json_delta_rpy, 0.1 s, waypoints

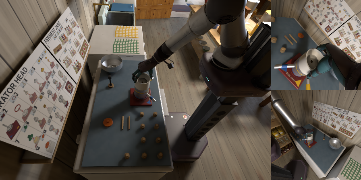R 485 -8 196, 12 0 -99, 94 31 12, 94, tips 14 -10 124, 24 100 125, 6 99 126, -10 43 56, -22 42 51. Base. Camera 562 585 801, -4 -64 -77, -100 1 4

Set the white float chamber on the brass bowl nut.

{"arm": {"position": {"x": -0.3, "y": 0.0, "z": 0.6}, "rotation": {"roll": 0.2, "pitch": 0.2, "yaw": 0.0}, "grip": 1.00, "thumb": {"thumb_x": 0.1, "thumb_y": -1.0, "thumb_z": 0.1}, "index": {"index_x": 0.0, "index_y": 2.7, "index_z": 0.0}, "middle": {"middle_x": 0.0, "middle_y": 3.0, "middle_z": -0.1}, "ring": {"ring_x": -0.1, "ring_y": 0.3, "ring_z": -0.1}, "little": {"little_x": 0.8, "little_y": -0.9, "little_z": 1.7}}, "base": {"forward": 0.5, "left": -0.7, "turn_left": 0.0}}
